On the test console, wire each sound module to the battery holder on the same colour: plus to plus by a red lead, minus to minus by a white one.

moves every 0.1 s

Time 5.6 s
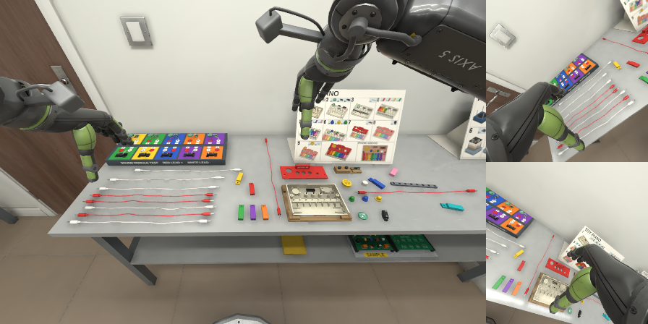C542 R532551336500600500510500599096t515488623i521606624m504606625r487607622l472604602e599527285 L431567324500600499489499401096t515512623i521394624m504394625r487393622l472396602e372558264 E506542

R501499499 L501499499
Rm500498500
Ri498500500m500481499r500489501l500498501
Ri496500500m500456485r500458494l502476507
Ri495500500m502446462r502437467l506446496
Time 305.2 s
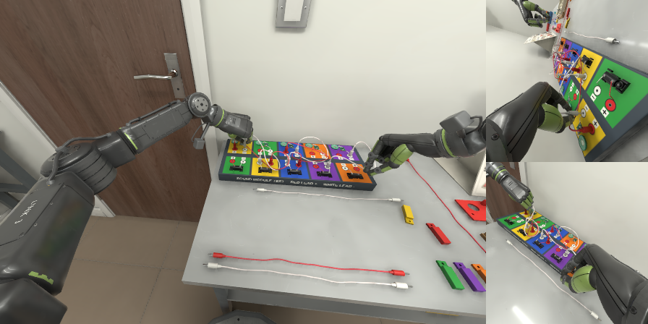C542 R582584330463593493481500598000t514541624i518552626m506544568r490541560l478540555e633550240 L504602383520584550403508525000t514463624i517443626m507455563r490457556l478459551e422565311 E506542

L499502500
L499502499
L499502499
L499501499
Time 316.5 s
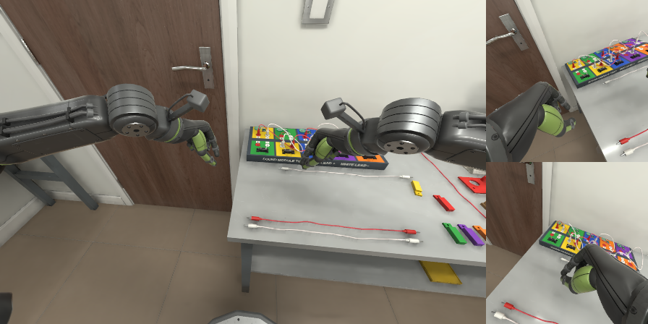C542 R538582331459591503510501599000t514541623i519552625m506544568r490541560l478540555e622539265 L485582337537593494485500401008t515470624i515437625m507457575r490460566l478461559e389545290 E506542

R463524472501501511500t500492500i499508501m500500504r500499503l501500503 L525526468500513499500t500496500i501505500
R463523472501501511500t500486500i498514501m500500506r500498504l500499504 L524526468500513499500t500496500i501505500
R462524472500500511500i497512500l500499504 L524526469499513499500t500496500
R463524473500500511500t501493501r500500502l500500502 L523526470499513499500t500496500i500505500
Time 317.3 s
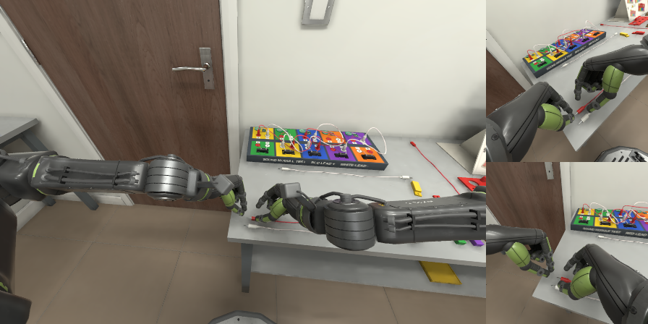C542 R511606312436577505511504599012t515528624i515566626m506544574r490540565l479539559e615558279 L501607315536592482455500411000t515461624i517447626m507457575r490460566l478461559e395557297 E506542

R498522497t500501500e499518501 L501520498t500498500
Rt500501500e500505500 L500506499t500495499i501507498m500500498r500500499l501500499
Lm500500497r500500497l501500498
L499498499500500500500m500500497l500500497
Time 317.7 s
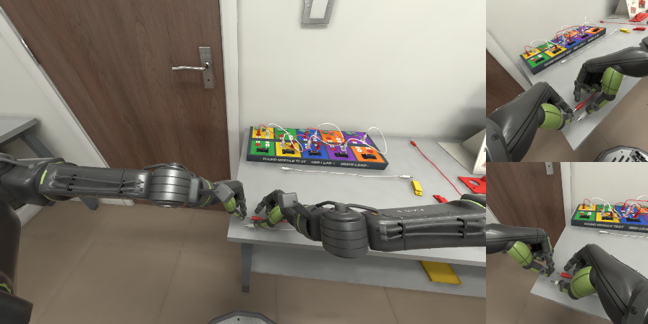C542 R510609312436577505511504599011t515529624i515566626m506544574r490540566l479539559e614562279 L501610315536591482455500410000t515460625i517449625m507457572r490460564l479461558e395560297 E506542

Lm500500497r500500497
Lr500499498
hold
R500499500t500501500 L501499500
Li500504499
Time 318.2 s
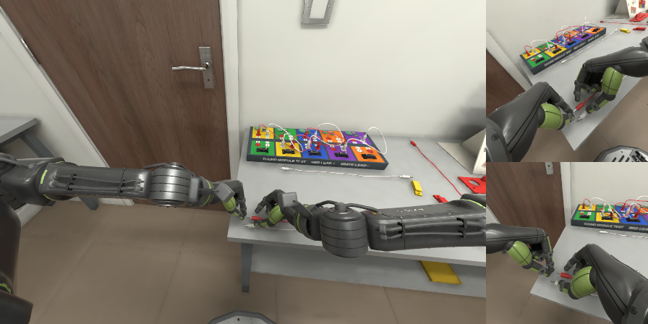C542 R510609312436577505511504599011t515529624i515566626m506544574r490540566l479539559e614562279 L502610315536591482455500410000t515460625i517449625m507457570r490459561l478461556e395560297 E506542

R500499500
Lt501496498i501503499
Lr500500501
Lt500496498i500502499m500500501
Lt500496499r500500501l501500501
Li500500499m500500501r500500501
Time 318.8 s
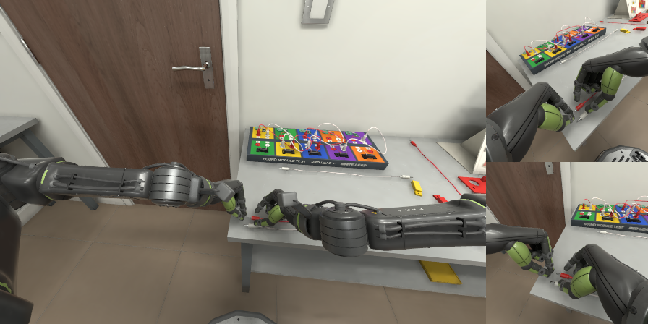C542 R510609312436577505511504599010t515530624i515566626m506544574r490540566l479539559e614562279 L502610315536591482455500411000t515462625i517451625m507457571r490459563l479461557e395560297 E506542

R500501500t500499500i500499500 L501500500m500500501
R501505503t500503499i500496499m500500498r500501499l500500499 L505503502t500496499i500499500m500500501r500500501l500500501
R502508505t500501500i500499500m500499500r500501500l501500500 L509506503i500498500m500500501r500500501l500500501
R502508504500501500500t500503499i500497499m500500499r500500499l500500499 L509508503500501500500m500500501r500501501l500500501
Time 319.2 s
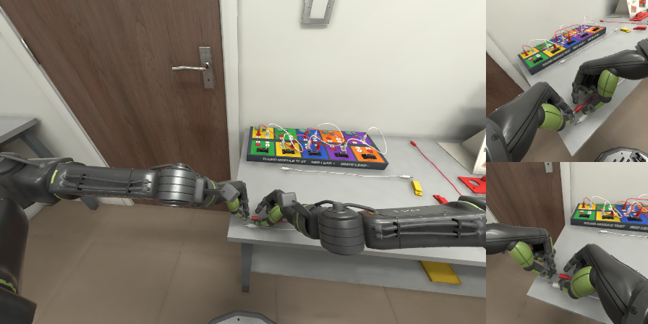C542 R511611314436577505512504599008t515531624i515564626m506543574r490541566l479539559e614563279 L504612316536591482455500411000t515462625i517450625m507457572r490459564l479461558e397561299 E506542

R501507502t500502500m500500498r500500498l500500498 L507507502m500500501r500501501l500500501
R500505500m500500497r500500497 L504506501t500497499
R499504499i500499500m500500497r500500497l501501498 L501505500
R499505499m500500497r500501498l501501498 L499505499m500500501
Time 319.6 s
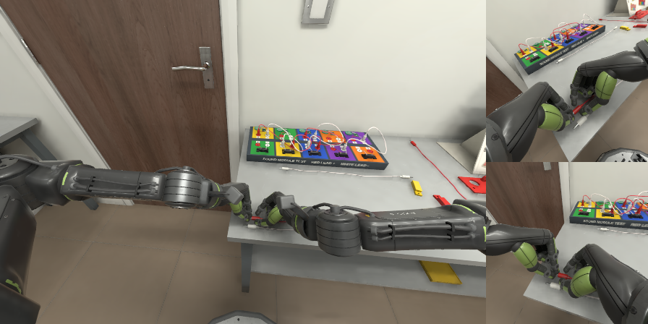C542 R511614314436577505512504599004t515533623i515562625m506544570r490540562l479540556e614565279 L506615317536591482455500411000t515462625i517450625m507457573r490460565l479461558e399563300 E506542

R500504499r500501498 L499505499t500493498i501503499
R500502499t500501500i500499500l500500499 Li501504499m500500498r500499498l500500498
Lt500495499i499500500m500500498r500499499l500500499
Ri500499500 Li499500500m500500499
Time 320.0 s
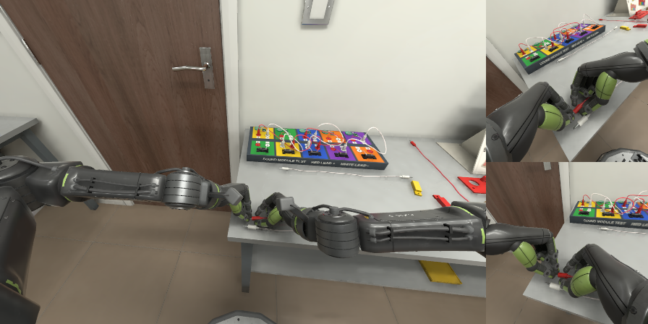C542 R511614315436577506512503599003t515534624i516561625m506544569r490541561l479540555e614566279 L505616317536591482455500411000t515461625i517450625m507457571r490459563l478461557e399564300 E506542

Rt500501500i500498500 Lt500493498i500503499
Lm500500499r500500499l501500499
Rt500501500i500498500 L501500499t500492498i501505498m500499498r500500498l501499498
Rt500501500i500497500 L501496499
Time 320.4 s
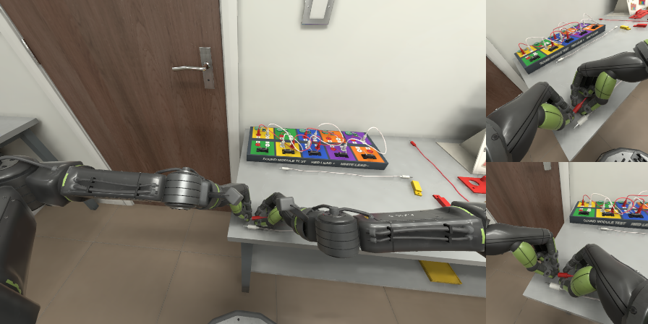C542 R511614315436577506512503599002t516534624i516560625m506543569r490541561l479540555e614566279 L505615316536591481455500411000t515460625i517449625m507456570r490459562l479460556e399563300 E506542

Ri500497499 L501496499m500500498r500500498
R500501499 L501498499
Ri500499500 L500502499
Rt499500500m500500501r499500501l500500501 L500504499
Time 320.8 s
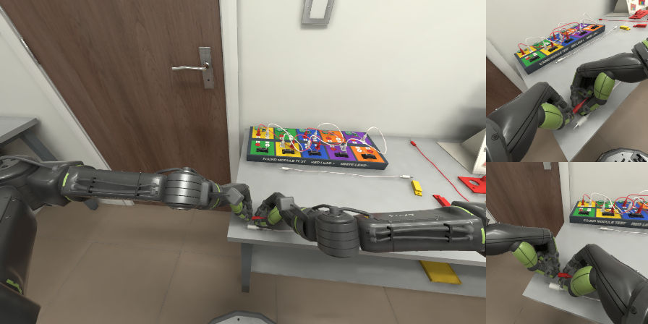C542 R511614315436577505512503599001t516534624i516558625m506543569r490541561l479540555e614566279 L506615316536591482455500411000t515459624i517448625m507456569r490459561l479460555e399563300 E506542

Rm500500502
Rr500499502 Li501507498
Rt500499500i500501500l500499501
Rt499499500m500500501
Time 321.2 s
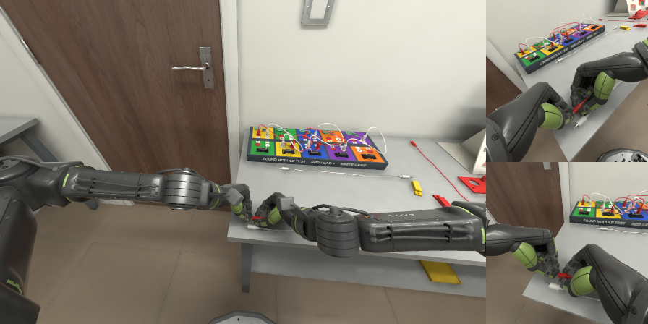C542 R511614315436577505512503599002t516534624i516558625m506543570r490540563l478539557e614566279 L506615316536591482455500411000t515459624i517449626m507457569r490459561l479460555e399564300 E506542

Rt499500500m500500502r500500501l501500501
Rt499505499i500496499m500500501 L500502499
Rt500509497i501492497m500500498r500501498l500501498
Rt500511497i501489497m500500497r500500497l500500498
Ri502490497m500500497r500500497l500500498
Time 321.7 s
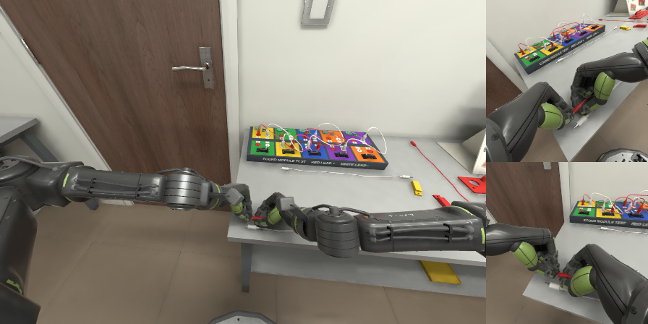C542 R511614315436577505512503599000t516536623i516557625m507544570r490541562l479540556e614566279 L506615316536591482455500411000t515459625i517449626m507457569r490459561l479460555e399564300 E506542

Rm500500497r500500497l501501498
Ri502490496m500500497l501501498
Rt500510497m500500497r500501497l500501498
hold
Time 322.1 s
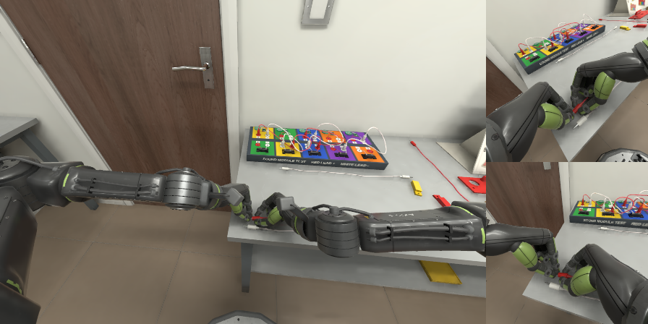C542 R511615315436577505512503599000t516536624i517557625m507544566r490541558l479541553e614566279 L506615316536591482455500411000t515459625i517449626m507457569r490459561l479460555e399564300 E506542

Rm500500497l500500498
Rm500501498r499501498l500501498
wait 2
R499499499t500511496i501489496m500501499r500501500 L493489500t501493498i502509497
R499495499t500513496i501488496e500494502 L484477502t501491497i502510496
